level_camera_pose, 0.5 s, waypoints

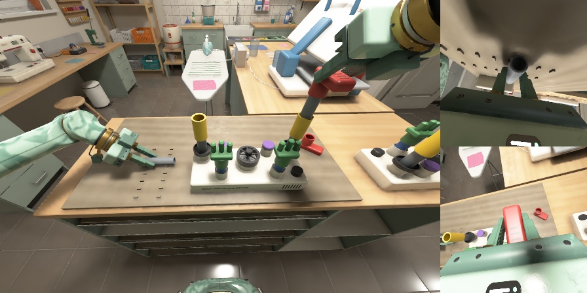R 218 110 297, -2 72 70, 100 -1 4, 36. L -235 396 315, 70 71 2, -2 0 100, 27. Base. Camera 430, 0 72 69, 100 0 0
R554527324498572570600499504036 L441599329570571502498500600027 B500500500

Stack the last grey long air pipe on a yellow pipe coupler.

R554527324498572570600499504047 L441589329567574502500498600021
